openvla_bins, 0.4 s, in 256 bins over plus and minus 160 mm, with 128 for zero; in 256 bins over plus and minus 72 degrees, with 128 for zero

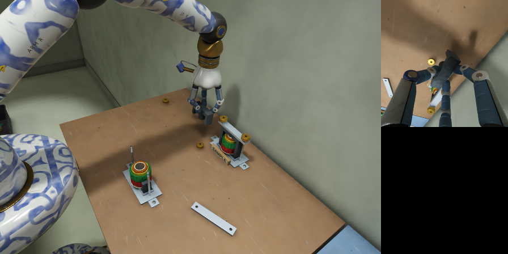R 42 -63 797, -6 77 63, 85 -30 44, 32, tips 0 -18 147, 20 17 148, -21 17 148. Base. Camera 1430, 6 -77 -64

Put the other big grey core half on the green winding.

87 140 69 128 128 128 29 128 128 128 128 128 128 128 128 128 128 128 128
